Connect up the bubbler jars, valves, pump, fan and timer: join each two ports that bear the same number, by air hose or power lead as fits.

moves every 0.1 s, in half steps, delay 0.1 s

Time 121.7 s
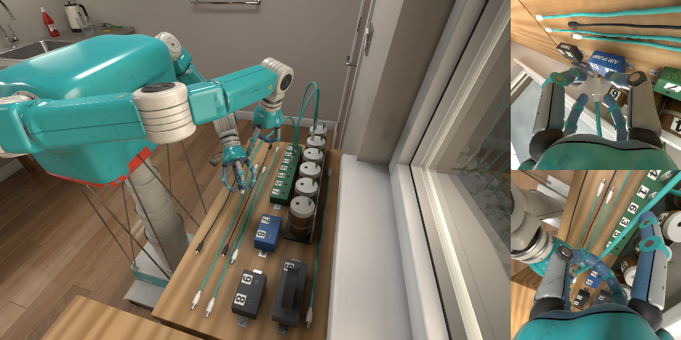C541 R505608409488598515579519442000t500493612i576500622m500507612r425500622e459553351 L488636385525564428481577561039t500526623i526500623m500474623r473500623e464628489

Li499500500m500501500r501500500
Lt500496500i495500500m500505500r505500500
L498496502
Lt500496500i495500500m500505500r505500500
Lt500496500i495500500m500505500r505500500
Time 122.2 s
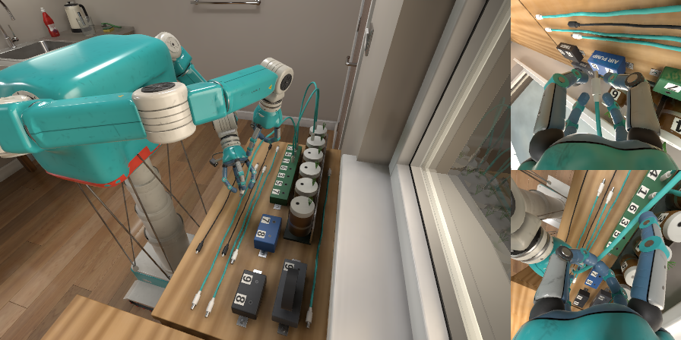C541 R505608409488598515579519442000t500493612i576500622m500507612r425500622e459553351 L488636385525564427481577561031t500523623i522500623m500478623r478500623e464628489

Lt500496500i495500500m500505500r505500500
Lt500496500i495500500m500506500r505500500
Lt500496500i495500500m500506500r505500500
Lt500496501i495500500m500506500r505500500
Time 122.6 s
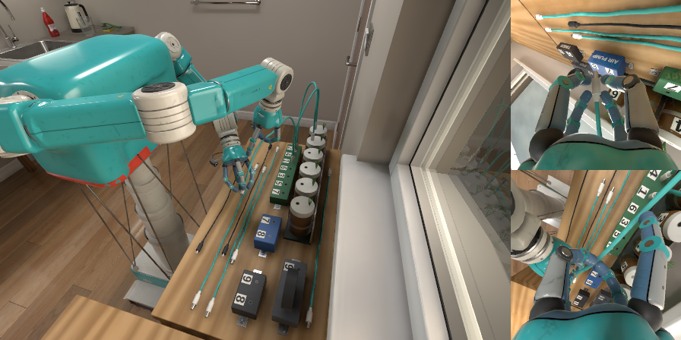C541 R505608409488598515579519442000t500493612i576500622m500507612r425500622e459553351 L488636385525564427481577561020t500518623i517500623m500484624r483500623e464628489

Lt500496501i495500500m500506500r505500500
Lt500495500i495500500m500506500r505500500
Lt500494500i494500500m500506500r506500500
Lt500498499i497500499m500503498r503500499
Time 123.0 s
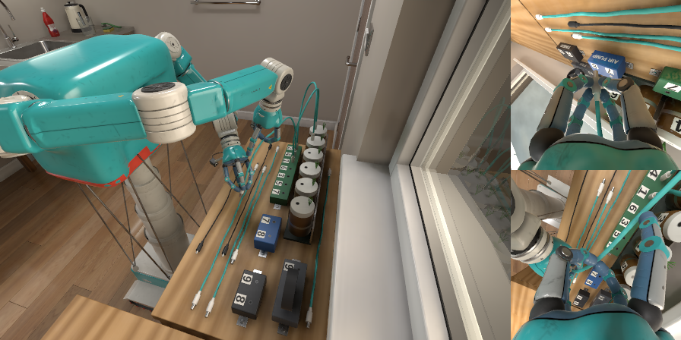C541 R505608409488598515579519442000t500493612i576500622m500507612r425500622e459553351 L488636385525564427481577561012t500514624i513500624m500488625r487500624e464628489

Lt500490494i485500491m500516490r515500491
Lt500482488i474500481m500526480r526500481
Lt500478485i470500476m500530476r530500476
Li471500477r528500478
